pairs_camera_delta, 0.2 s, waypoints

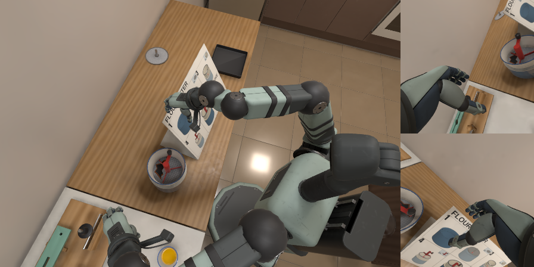R -72 -64 732, -6 41 91, -88 -45 15, 69, tips 13 -1 105, 18 79 105, 3 81 105, -10 81 102. L -194 241 582, -7 36 93, 68 70 -22, 69, tips 13 2 105, 18 -79 105, 3 -81 105, -10 -81 102. Base. Camera 957, 5 -42 -91

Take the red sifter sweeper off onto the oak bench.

R: position x=+3 y=+33 z=-5 rotation rx=+0.1 ry=-4.0 rz=-8.1 grip=-10 thumb thumb_x=+0 thumb_y=+5 thumb_z=+0 index index_x=+0 index_y=-2 index_z=+0 middle middle_x=+0 middle_y=-3 middle_z=+0 ring ring_x=+0 ring_y=-6 ring_z=+0 | L: position x=+1 y=-1 z=+12 rotation rx=+1.9 ry=+3.1 rz=+8.6 grip=-10 thumb thumb_x=+0 thumb_y=-5 thumb_z=+0 index index_x=+0 index_y=+2 index_z=+0 middle middle_x=+0 middle_y=+3 middle_z=+0 ring ring_x=+0 ring_y=+6 ring_z=+0 | base forward=+0 left=+0 turn_left=+0.0
